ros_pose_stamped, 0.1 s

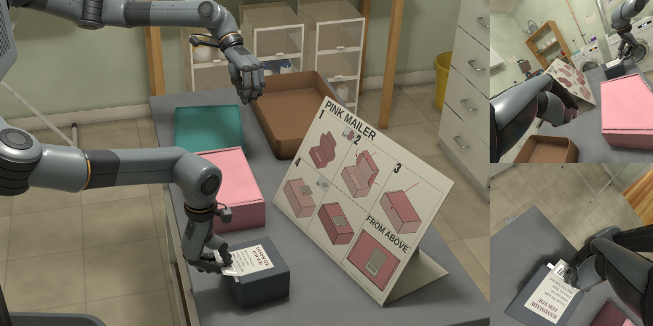R 620 -250 87, 56 25 -79, -72 -33 -61, 0, tips 17 37 123, 24 52 124, 6 53 123, -13 49 121. L 646 243 208, 9 -35 -93, -65 69 -32, 0, tips 16 -43 122, 24 -53 125, 6 -52 125, -13 -52 121. Base. Camera 719 -1290 1044, -4 83 -56, 100 4 -1
right_pose: {position: {x: 0.6203, y: -0.2496, z: 0.0868}, orientation: {x: -0.797, y: 0.510, z: -0.179, w: 0.270}}
right_gripper: {position: 0.0000}
right_thumb: {thumb_x: 0.0166, thumb_y: 0.0375, thumb_z: 0.1234}
right_index: {index_x: 0.0239, index_y: 0.0517, index_z: 0.1242}
right_middle: {middle_x: 0.0056, middle_y: 0.0527, middle_z: 0.1231}
right_ring: {ring_x: -0.0127, ring_y: 0.0488, ring_z: 0.1210}
left_pose: {position: {x: 0.6464, y: 0.2428, z: 0.2085}, orientation: {x: 0.350, y: -0.919, z: 0.181, w: 0.021}}
left_gripper: {position: 0.0000}
left_thumb: {thumb_x: 0.0158, thumb_y: -0.0430, thumb_z: 0.1222}
left_index: {index_x: 0.0240, index_y: -0.0533, index_z: 0.1247}
left_middle: {middle_x: 0.0056, middle_y: -0.0517, middle_z: 0.1249}
left_ring: {ring_x: -0.0130, ring_y: -0.0515, ring_z: 0.1207}
base: {forward: 0.0000, left: 0.0000, turn_left: 0.000}

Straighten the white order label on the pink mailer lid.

right_pose: {position: {x: 0.6215, y: -0.2496, z: 0.0916}, orientation: {x: -0.798, y: 0.510, z: -0.177, w: 0.268}}
right_thumb: {thumb_x: 0.0178, thumb_y: 0.0503, thumb_z: 0.1189}
right_index: {index_x: 0.0231, index_y: 0.0451, index_z: 0.1217}
right_middle: {middle_x: 0.0056, middle_y: 0.0521, middle_z: 0.1235}
right_ring: {ring_x: -0.0130, ring_y: 0.0486, ring_z: 0.1210}
left_pose: {position: {x: 0.6463, y: 0.2427, z: 0.2085}, orientation: {x: 0.350, y: -0.919, z: 0.182, w: 0.021}}
left_thumb: {thumb_x: 0.0163, thumb_y: -0.0442, thumb_z: 0.1222}
left_index: {index_x: 0.0240, index_y: -0.0521, index_z: 0.1238}
left_middle: {middle_x: 0.0056, middle_y: -0.0501, middle_z: 0.1248}
left_ring: {ring_x: -0.0135, ring_y: -0.0521, ring_z: 0.1207}
